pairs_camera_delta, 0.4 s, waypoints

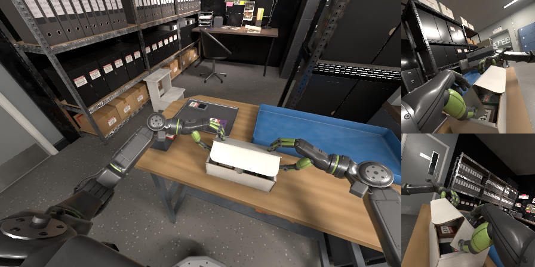R 257 84 520, -67 34 66, -41 -91 5, 49, tips 15 15 125, 21 80 126, 4 77 125, -12 73 122, -27 75 109. L 55 34 569, 68 67 30, -73 64 23, 46, tips 15 -16 124, 21 -77 126, 4 -77 125, -12 -72 122, -27 -74 109. Base. Head 20 43. Camera 547, 0 -73 -68

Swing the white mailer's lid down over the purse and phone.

R: position x=+0 y=+0 z=+1 rotation rx=-0.3 ry=+0.0 rz=-0.1 grip=-1 thumb thumb_x=+0 thumb_y=+0 thumb_z=+0 index index_x=+0 index_y=-2 index_z=+0 middle middle_x=+0 middle_y=+0 middle_z=+0 ring ring_x=+0 ring_y=+1 ring_z=+0 little little_x=+0 little_y=+1 little_z=+0 | L: position x=-2 y=-10 z=-1 rotation rx=-1.1 ry=-1.8 rz=+0.5 grip=+8 thumb thumb_x=+0 thumb_y=+6 thumb_z=+1 index index_x=+0 index_y=-6 index_z=+1 middle middle_x=+0 middle_y=-6 middle_z=+1 ring ring_x=+0 ring_y=-7 ring_z=+1 little little_x=+0 little_y=-7 little_z=+0 | base forward=+0 left=+0 turn_left=+0.0 | head pan=-0.1 tilt=+0.0
